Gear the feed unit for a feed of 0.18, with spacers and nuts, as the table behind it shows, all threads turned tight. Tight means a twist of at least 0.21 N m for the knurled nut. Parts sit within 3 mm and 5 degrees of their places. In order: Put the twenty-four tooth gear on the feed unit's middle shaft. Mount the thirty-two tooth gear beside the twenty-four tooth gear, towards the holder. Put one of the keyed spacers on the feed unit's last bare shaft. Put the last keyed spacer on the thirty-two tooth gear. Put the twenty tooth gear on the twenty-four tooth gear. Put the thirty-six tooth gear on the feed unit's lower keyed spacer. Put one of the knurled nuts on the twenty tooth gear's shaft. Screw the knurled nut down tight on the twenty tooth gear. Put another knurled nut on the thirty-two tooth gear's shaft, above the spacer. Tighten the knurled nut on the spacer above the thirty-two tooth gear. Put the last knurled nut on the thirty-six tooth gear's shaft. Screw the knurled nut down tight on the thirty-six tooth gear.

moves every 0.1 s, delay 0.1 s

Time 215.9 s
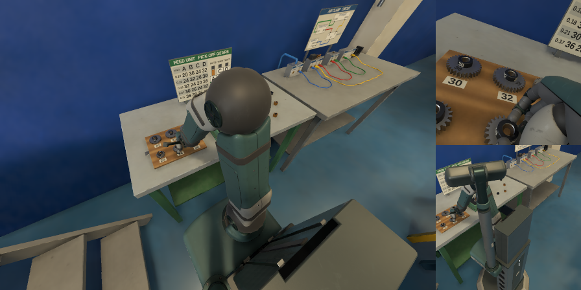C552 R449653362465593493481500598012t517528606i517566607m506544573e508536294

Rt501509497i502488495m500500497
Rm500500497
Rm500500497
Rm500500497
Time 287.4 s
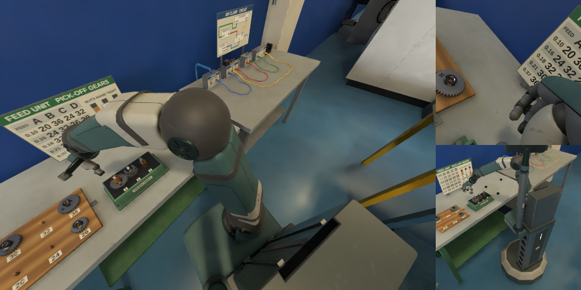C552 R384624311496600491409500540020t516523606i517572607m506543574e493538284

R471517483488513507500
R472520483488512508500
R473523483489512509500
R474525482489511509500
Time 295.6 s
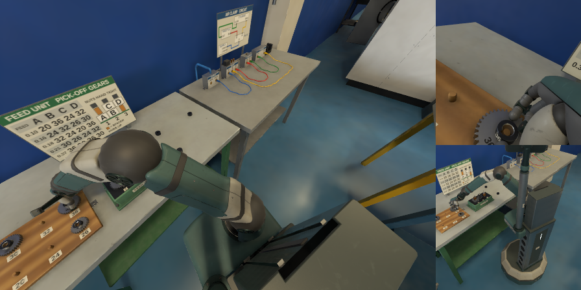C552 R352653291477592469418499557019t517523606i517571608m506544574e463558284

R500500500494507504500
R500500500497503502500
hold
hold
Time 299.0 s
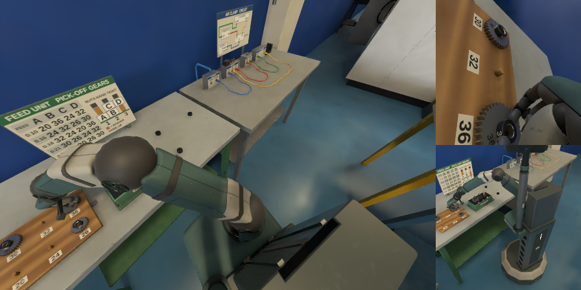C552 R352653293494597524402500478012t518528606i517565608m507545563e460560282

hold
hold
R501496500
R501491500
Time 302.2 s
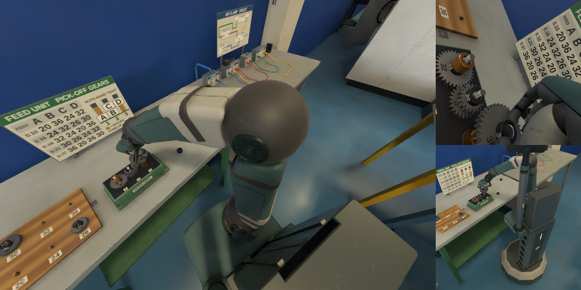C552 R419626332505597522402500521012t517528607i517565608m507545563e515533280

R500504500
R501504500
R501505500
R500505500
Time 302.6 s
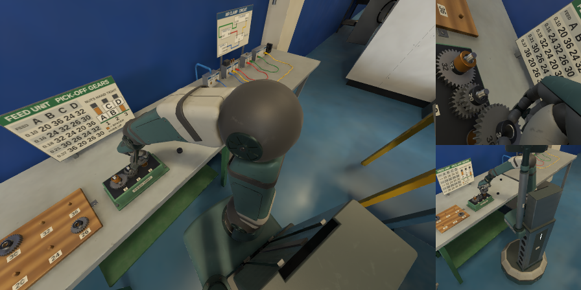C552 R419628332505598520403500523012t517528607i517565608m507545563e513534280

R500504500
R500504500
R500504500
R500504500
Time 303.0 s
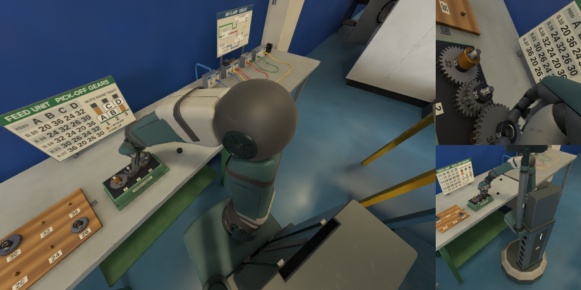C552 R419631332505598520403500523012t517528607i517565608m507545563e512534281

R501504500
R501504500
R500503500
R500503500
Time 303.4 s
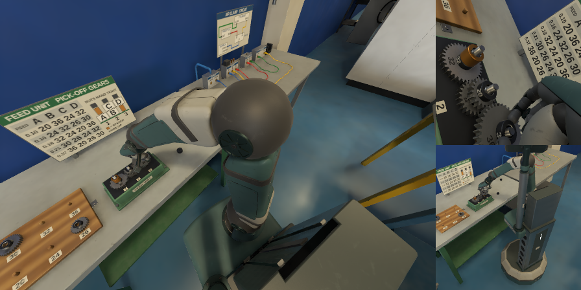C552 R419633332505598520403500523012t517528607i517565608m507545563e511534282

R501504500
R501504500
R500504500
hold
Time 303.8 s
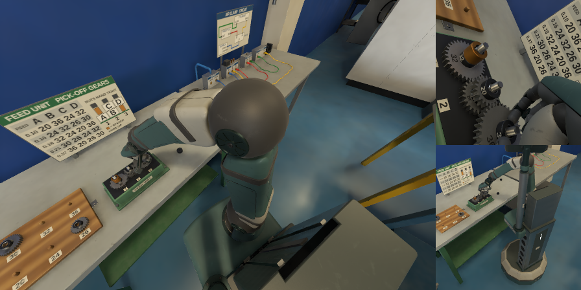C552 R419635332505598521403500523012t517528607i517565608m507545563e510534282

hold
R500499500
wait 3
R500500500t501511495i503487493
Rt500504499i501495498
R501501500t500499500i500501500
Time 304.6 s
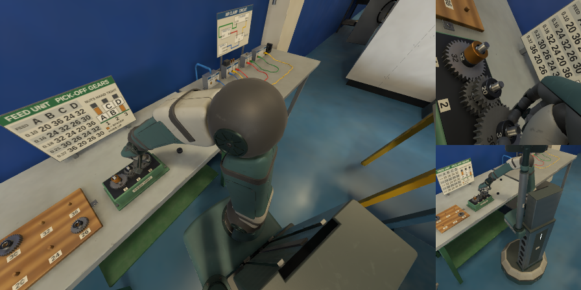C552 R419635332505598520403500523012t517528607i518565608m507545563e510534282

Rt500497500i499503500
Rt500494501i499505500
Rt500493500i499506500m500499505
Rt500497499i499506499m500498507
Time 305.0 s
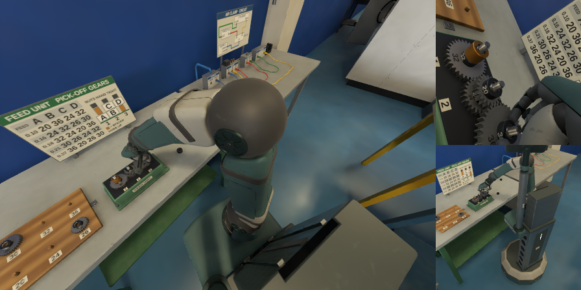C552 R419635332505598520403500523016t516525607i517568608m507545563e510534282

Rm500498507
Rt500501500i500501500m500500506
Ri500499500m500500502
R500499500i500498500m500500503
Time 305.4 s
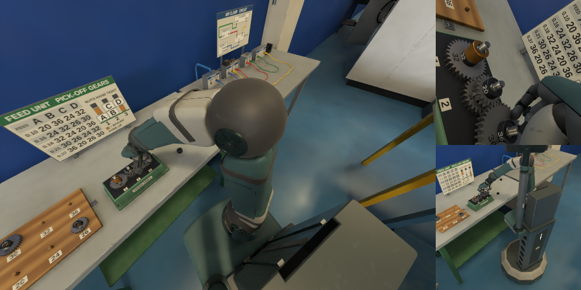C552 R419635332505598521403500523021t517522606i516574607m507543570e510534282

Rm499501503
R500499500t500498500i500501500m499501504
R500492500
R501484502500501500500m500501503
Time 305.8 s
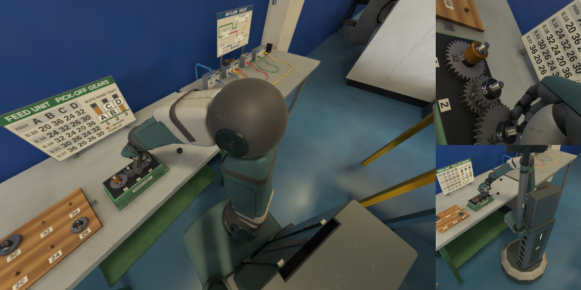C552 R419635332505598520403500523021t517522607i517572608m506543574e510534282

R505474507498504500500m501500500
R511470513497508501500
R519478521497512501500
R527490528496515501500m500500499
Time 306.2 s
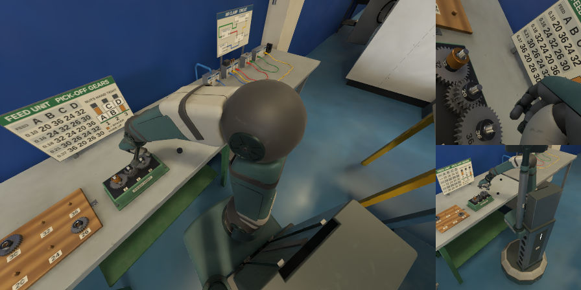C552 R422625334506598518404500529023t517520607i517573608m506544575e515533280

R530502530496516502500
R531513529496516502500
R532521527496516502500
R532526526496516502500
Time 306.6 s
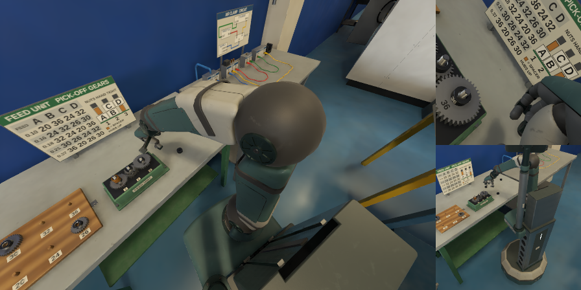C552 R433625345506599511413500550023t517520607i517573608m506544575e518533279

R531531524497516503500
R531534521497516503500
R530533519497515503500
R527530516497513502500
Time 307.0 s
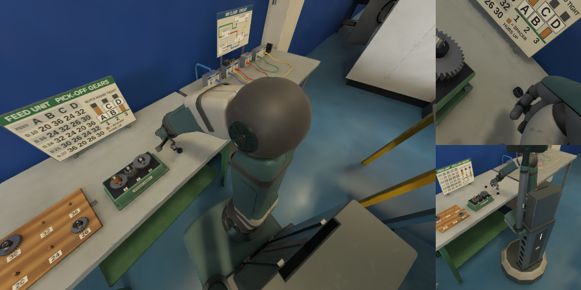C552 R446638354504600503428500569023t517520607i517573608m506544574e516534282

R522524512498510502500
R516517509499507502500
R509509505500504501500
R504502502
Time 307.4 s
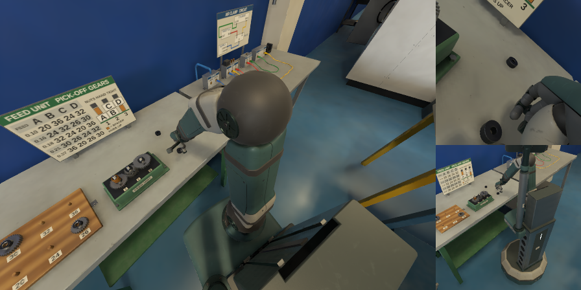C552 R454648359500600500440500580023t517520607i517573608m506544574e513534288

hold
hold
R494507502500499500500
R488513503500498500500
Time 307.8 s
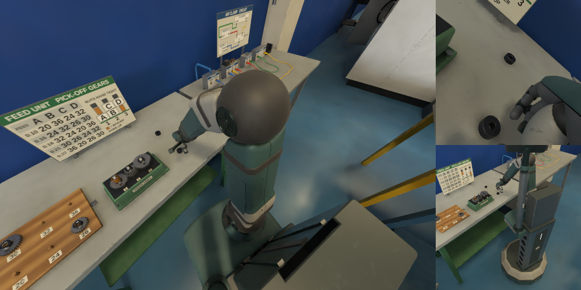C552 R455649360500600500441500580023t517520607i517573608m506544574e513534288

R489517502
R495516501500499500500
R499513500
R500510500
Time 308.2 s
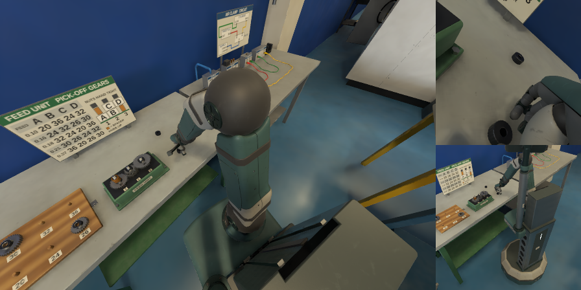C552 R452655360500600500439500579023t517520607i517573608m506544574e508536294

hold
R500501500
hold
Rt501505500i501495500
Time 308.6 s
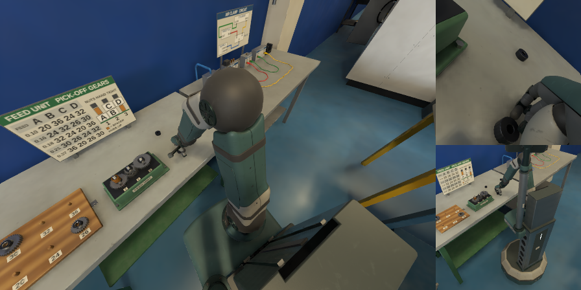C552 R452658360500600500439500579023t517520607i517573608m506544574e506537296

hold
Ri500495500
Rt500503500i500495500
Ri501495500
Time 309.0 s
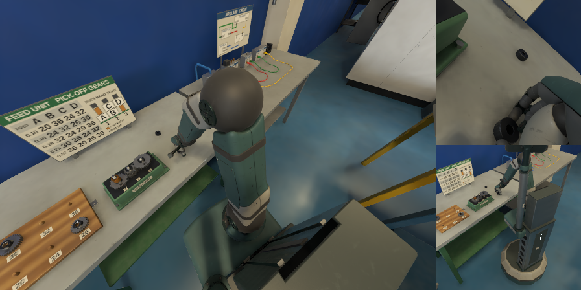C552 R452658360500600500439500579016t517525607i517568608m506544574e506537296

Rt499498499i500499499
Rt500501498i501497498m500500498
Rt500504498i500495497m500500497
Rt501506498i501495498m500500497
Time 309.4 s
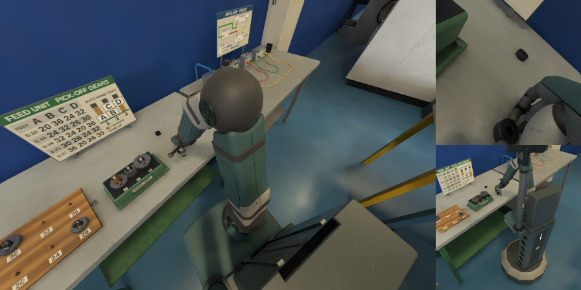C552 R452658360500600500439500579016t517524606i518566607m506544573e506537296

Rt501506499i501493498m500500497
Rt500506498m500500497
Rm500500497
Rt500506498m500500497
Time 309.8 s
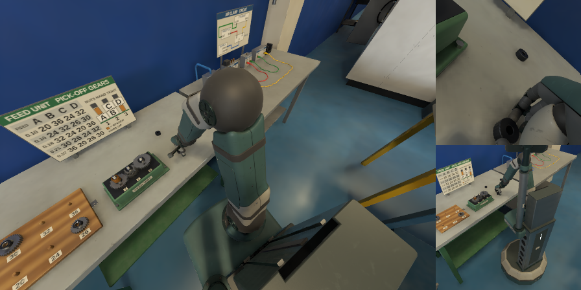C552 R452658360500600500439500579014t518526606i517566608m506544569e506537296

R500498500
R500494500i501492497m500500497
R500487500
R499479500m500500497
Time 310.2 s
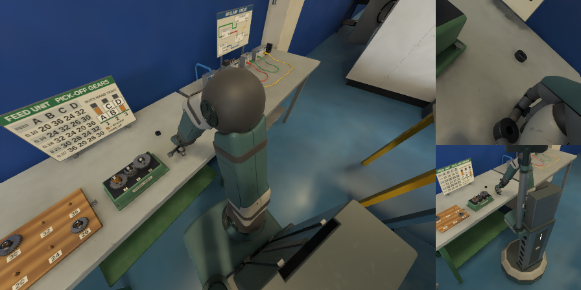C552 R452656360500600500439500579014t518526606i517566608m506544566e507537295

R496470498500499500500
R491460495500497500500
R483456490500495500500m500501498
R474458483500492500500
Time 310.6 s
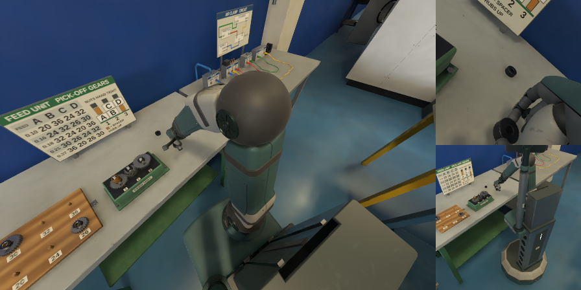C552 R449642359500600500437500577014t518526607i517566608m507544564e513534287

R468463478500490500500
R464469473499489500500
R461477468499488500500
R459484464500487500500
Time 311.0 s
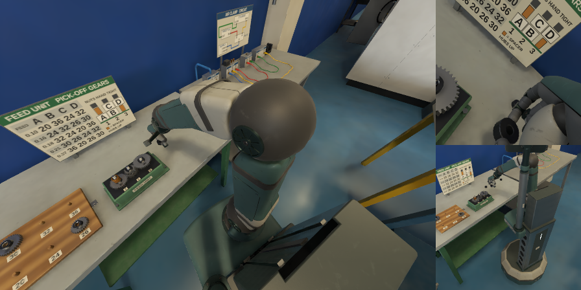C552 R435627350501600500426500567014t518526607i517566608m507545562e517533281

R460490461500487500500
R461495458499487500500
R464500457499487501500
R468504458500488501500
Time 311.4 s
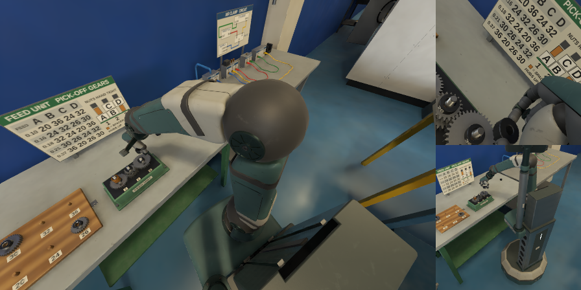C552 R419623334501600500414501551014t518526607i517566608m507545562e515534280

R476507464500491501500
R484511475499494501500
R491512486499497500500
hold
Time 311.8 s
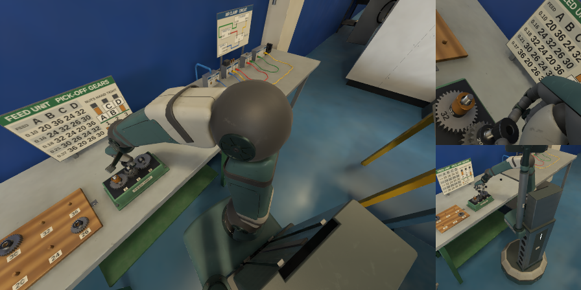C552 R411626322500600500409500541014t518526607i517566608m507545562e511534281

hold
hold
R500500499
hold
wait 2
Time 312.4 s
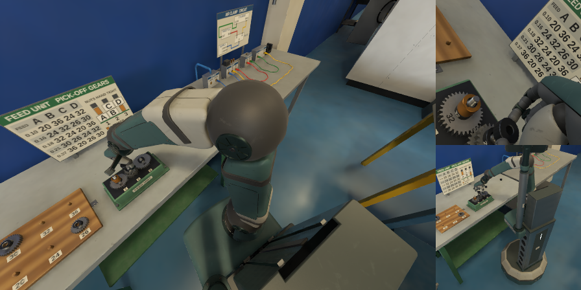C552 R410627321500600500409501540014t518526607i517566608m507545562e510534281

R500500499
hold
R501500500
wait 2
R499502501
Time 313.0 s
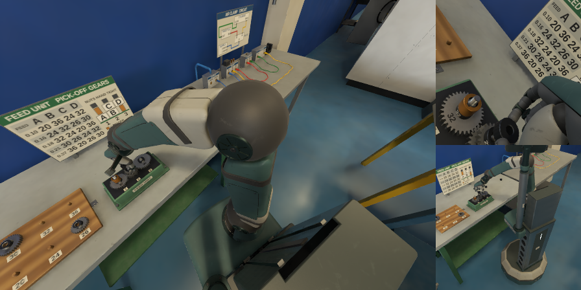C552 R410628321500600500409501540014t518526607i517566608m507545562e510534281

R499504502501500501500
R499505503
R500504502
R500505500
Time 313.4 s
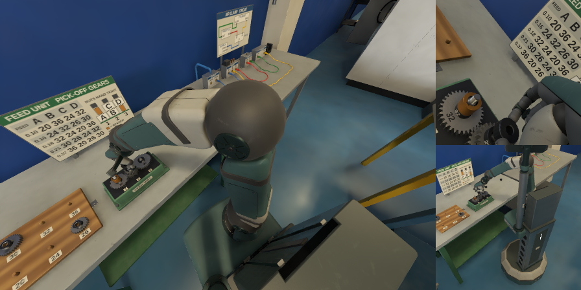C552 R410629321500600500409499540014t518526607i517566608m507545562e509534282

R500505500
R500505500
R500505500
R500506500
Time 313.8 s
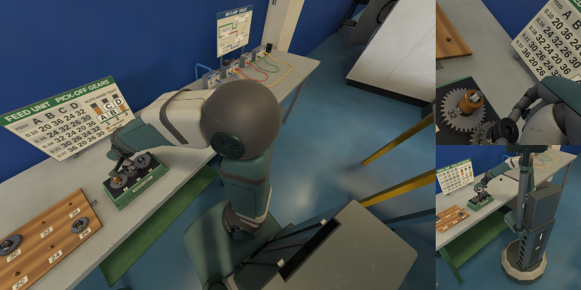C552 R410631322499600501409499540014t518526607i517566608m507545562e508534282

hold
R499500500500500500500
hold
hold
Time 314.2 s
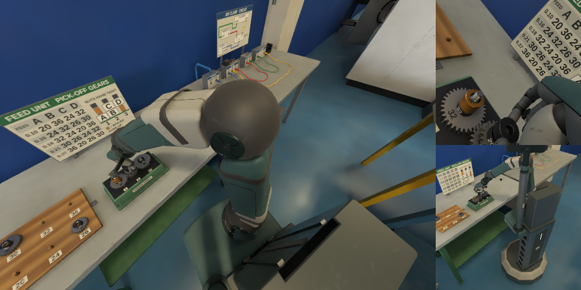C552 R410631321499600501409499540014t518526607i517566608m507545562e508534282

R500501500
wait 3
R500501500500500499500t500503499i501496499
R500500500t500499500i500501500
Rt500497500i500502500
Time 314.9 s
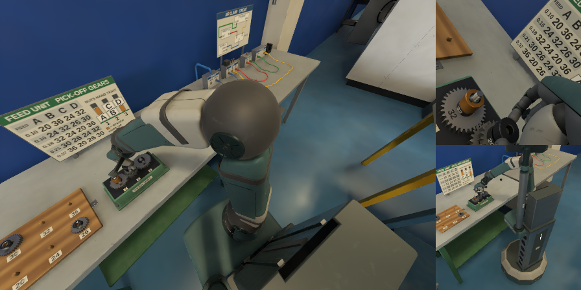C552 R410631321500600501408500540015t518526607i517566608m507545562e508534282

Rt499495501i499504500
Rt499495501i499504500
Rt499498500i499504500m500500501
Rm500499505
